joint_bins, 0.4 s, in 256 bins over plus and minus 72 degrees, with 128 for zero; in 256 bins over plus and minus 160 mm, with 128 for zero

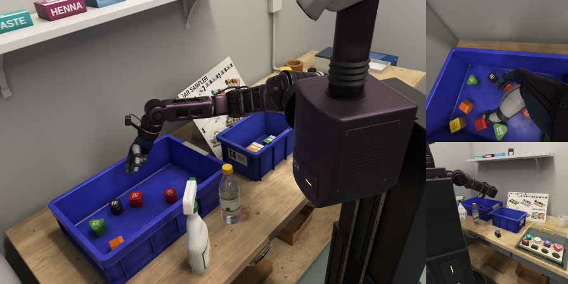R joints 16 59 -9 93 63 -68 91, 510 -372 191, 33 68 -65, 40 -73 -56, 53, tips 13 6 104, 20 72 105, 5 72 106, -8 34 55, -18 33 50. Torso joints 866. Base. Camera 380 502 846, -12 -81 -57, -97 21 -9

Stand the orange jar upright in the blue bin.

179 109 64 119 100 112 161 169 128 128 128 128 128 128 128 128 128 128 128 128 128 128 128 128 128 128 128
